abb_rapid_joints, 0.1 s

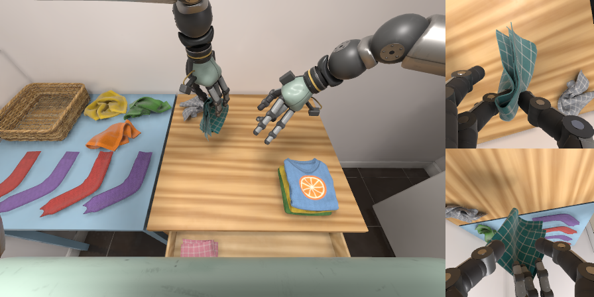R joints 115 57 -113 114 -41 25 -10, 533 -118 1063, 12 65 -75, -98 19 1, 31, tips 0 -25 145, 23 103 129, 0 24 146, -23 102 129. L joints 122 15 -113 91 -71 26 47, 569 44 1075, 9 -6 -99, 49 87 0, 1, tips 0 7 143, 23 -46 152, 0 -12 148, -23 -45 152. Torso joints 728. Base. Head 0 54. Camera 128 -2 1445, 58 0 -82, 0 -100 0
T_ROB_R: MoveAbsJ [115.4,56.7,-113.3,113.7,-41.4,24.7,-10.2], vmax, fine, tool0;
T_ROB_R: g_MoveTo 31.5;
T_ROB_R: Set_thumb [0.0,-25.2,145.0];
T_ROB_R: Set_index [23.0,102.7,129.1];
T_ROB_R: Set_middle [0.0,24.0,146.4];
T_ROB_R: Set_ring [-23.0,102.2,129.1];
T_ROB_L: MoveAbsJ [122.3,15.1,-112.5,91.1,-70.9,26.2,46.6], vmax, fine, tool0;
T_ROB_L: g_MoveTo 1.0;
T_ROB_L: Set_thumb [0.0,6.5,143.3];
T_ROB_L: Set_index [23.0,-46.3,152.4];
T_ROB_L: Set_middle [0.0,-12.1,148.3];
T_ROB_L: Set_ring [-23.0,-45.2,152.3];
Set_torso [728.4];
Set_base [0.0,0.0,0.0];
Set_head [0.1,54.4];

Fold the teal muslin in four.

T_ROB_R: MoveAbsJ [114.0,59.5,-113.0,115.2,-38.6,23.7,-10.2], vmax, fine, tool0;
T_ROB_R: g_MoveTo 32.0;
T_ROB_R: Set_thumb [0.0,-25.6,145.1];
T_ROB_R: Set_index [23.0,103.0,129.2];
T_ROB_R: Set_middle [0.0,23.7,146.4];
T_ROB_R: Set_ring [-23.0,101.9,129.5];
T_ROB_L: MoveAbsJ [123.8,13.7,-114.2,90.3,-70.4,27.7,54.9], vmax, fine, tool0;
T_ROB_L: g_MoveTo 0.0;
T_ROB_L: Set_thumb [0.0,2.0,141.1];
T_ROB_L: Set_index [23.0,-46.2,152.4];
T_ROB_L: Set_middle [0.0,-5.8,146.1];
T_ROB_L: Set_ring [-23.0,-45.7,152.3];
